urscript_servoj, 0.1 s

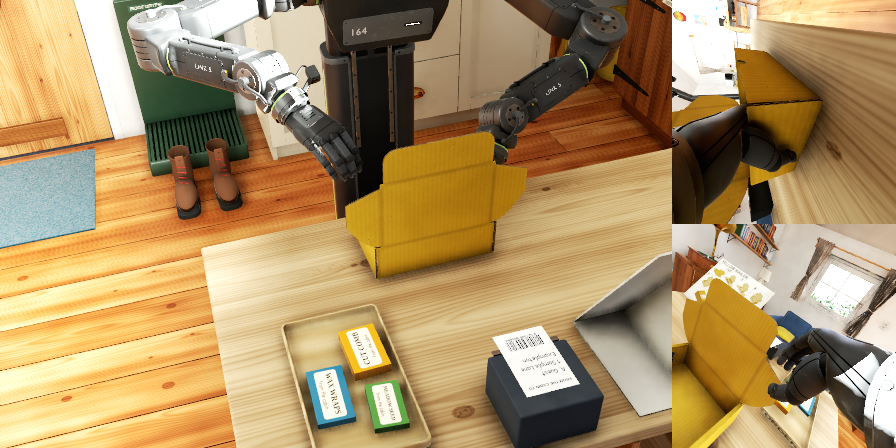R joints 87 60 -83 101 82 -34 24, 606 -188 221, 23 36 -90, 86 36 37, 27, tips 12 19 104, 18 59 105, 4 59 105, -10 59 102, -23 61 91. L joints 64 39 -87 102 38 -36 -18, 566 51 23, 66 9 -75, -9 99 4, 3, tips 13 -31 105, 17 -47 103, 4 -47 105, -11 -47 102, -23 -47 92. Torso joints 671. Base. Camera 1597 -351 896, -78 11 -62, 19 98 -7
servoj([1.5106, 1.0518, -1.4556, 1.7587, 1.4243, -0.5977, 0.4158]) # right
rq_move(170) # right
set_thumb([0.012, 0.019, 0.104]) # right
set_index([0.018, 0.059, 0.105]) # right
set_middle([0.004, 0.059, 0.105]) # right
set_ring([-0.010, 0.059, 0.102]) # right
set_little([-0.023, 0.061, 0.091]) # right
servoj([1.1192, 0.6753, -1.5101, 1.7793, 0.6561, -0.6311, -0.3214]) # left
rq_move(245) # left
set_thumb([0.013, -0.031, 0.105]) # left
set_index([0.017, -0.047, 0.103]) # left
set_middle([0.004, -0.047, 0.105]) # left
set_ring([-0.011, -0.047, 0.102]) # left
set_little([-0.023, -0.047, 0.092]) # left
set_torso([0.671])
set_base([0.000, 0.000, 0.0000])

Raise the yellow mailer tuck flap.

servoj([1.5607, 0.9614, -1.4464, 1.6602, 1.3867, -0.6894, 0.6438]) # right
rq_move(171) # right
set_thumb([0.012, 0.020, 0.104]) # right
set_middle([0.004, 0.058, 0.105]) # right
servoj([1.1019, 0.6703, -1.5076, 1.7629, 0.6269, -0.6132, -0.3173]) # left
rq_move(255) # left
set_thumb([0.018, -0.069, 0.081]) # left
set_index([0.017, -0.034, 0.098]) # left
set_middle([0.004, -0.037, 0.100]) # left
set_ring([-0.010, -0.041, 0.100]) # left
set_base([0.000, 0.000, 0.0001])
